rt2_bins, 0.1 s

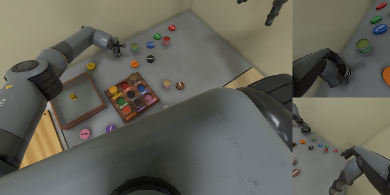R 338 -503 403, 0 0 -100, 100 0 0, 96, tips 17 -13 122, 29 106 123, 6 107 125, -13 40 67. L 686 -67 40, 1 0 -100, -94 34 0, 41, tips 17 -16 124, 26 -74 125, 6 -73 125, -13 -40 66. Base. Head -23 69. Camera 101 -22 670, 33 -14 -93, -39 -92 0

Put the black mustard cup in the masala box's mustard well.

0 128 128 128 128 128 128 0 128 128 128 128 128 128 128 128 128 128 128 128 128 128 130 128 128 128 189 127 130 129 128 127 128 128 128 128 128 128 128 128 128 128 128 128
